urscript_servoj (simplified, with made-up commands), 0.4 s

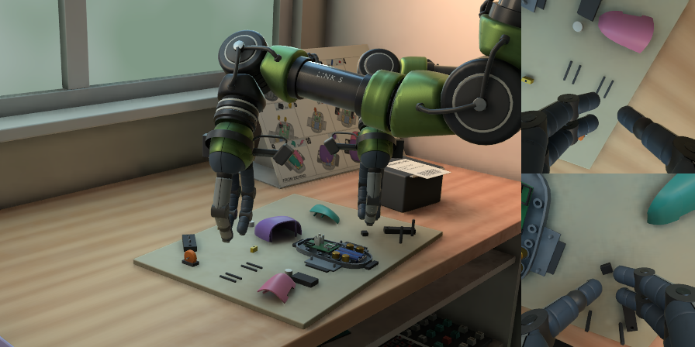R joints -29 4 86 40 -92 88, 404 36 50, 0 0 -100, 53 -85 0, 11, tips 0 -14 146, 12 13 147, -12 14 147. L joints 6 5 92 -40 -105 -83, 469 330 92, 0 0 -100, -35 94 0, 16, tips 0 17 145, 12 -16 147, -12 -16 146. Torso joints 698. Base. Camera -137 1069 457, 58 -77 -29, -79 -61 3
right: servoj([-0.4993, 0.0771, 1.5019, 0.6956, -1.6100, 1.5288])
right: rq_move(233)
right: set_thumb([0.000, -0.014, 0.146])
right: set_index([0.012, 0.013, 0.147])
right: set_middle([-0.012, 0.014, 0.147])
left: servoj([0.1036, 0.0871, 1.6138, -0.6972, -1.8353, -1.4559])
left: rq_move(223)
left: set_thumb([0.000, 0.017, 0.145])
left: set_index([0.012, -0.016, 0.147])
left: set_middle([-0.012, -0.016, 0.146])
set_torso([0.698])
set_base([0.000, 0.000, 0.0000])

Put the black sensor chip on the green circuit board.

right: servoj([-0.4991, 0.0854, 1.4360, 0.6945, -1.5721, 1.4860])
right: set_thumb([0.000, -0.014, 0.145])
left: rq_move(222)
set_base([0.000, 0.000, -0.0001])
